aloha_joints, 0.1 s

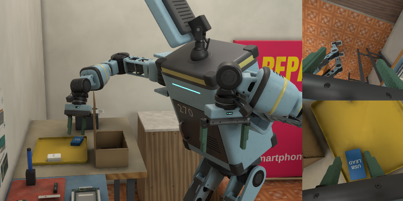R joints 111 86 -98 115 97 -55 -26, 445 -386 60, 29 35 -89, 77 -64 0, 50. L joints 147 84 -96 125 -70 111 -66, 334 400 252, -1 0 -100, 94 -35 -1, 110. Torso joints 434. Base. Camera 1109 1173 693, -54 -80 -28, -83 56 2
[2.573, 1.459, -1.674, 2.174, -1.219, 1.930, -1.152, 1.00, 1.929, 1.500, -1.717, 2.006, 1.686, -0.959, -0.446, 0.45, 0.434, 0.000, 0.000, 0.000]

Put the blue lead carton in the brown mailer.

[2.573, 1.460, -1.674, 2.175, -1.218, 1.930, -1.152, 1.00, 1.884, 1.487, -1.737, 1.991, 1.663, -0.902, -0.456, 0.45, 0.434, 0.000, 0.000, 0.000]
